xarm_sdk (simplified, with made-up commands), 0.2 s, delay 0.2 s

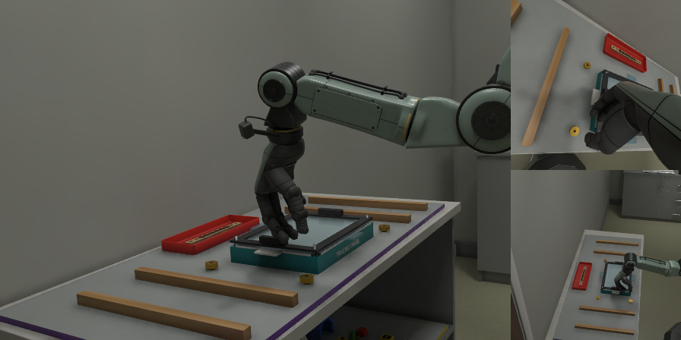R 620 -124 107, -39 22 -89, 60 -68 -43, 34, tips 19 30 148, 31 82 150, 8 83 150, -13 49 79. Base. Camera 451 880 370, 22 -96 -15, -97 -22 -6
arm.set_servo_cartesian([619.5, -124.3, 106.6, -154.4, 7.6, 44.9])
arm.set_gripper_position(250)
arm.move_thumb(19.4, 29.6, 148.3)
arm.move_index(30.6, 82.5, 150.3)
arm.move_middle(8.2, 82.8, 149.7)
arm.move_ring(-13.4, 48.6, 79.4)
base.move(0.0, 0.0, 0.0)

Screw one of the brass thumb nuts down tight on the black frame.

arm.set_servo_cartesian([605.0, -108.5, 106.0, -155.9, -2.8, 71.1])
arm.set_gripper_position(251)
arm.move_thumb(19.3, 29.2, 148.4)
arm.move_index(30.0, 82.6, 150.4)
arm.move_middle(8.2, 83.6, 150.5)
arm.move_ring(-13.9, 48.6, 78.6)
base.move(0.0, -0.1, 0.0)
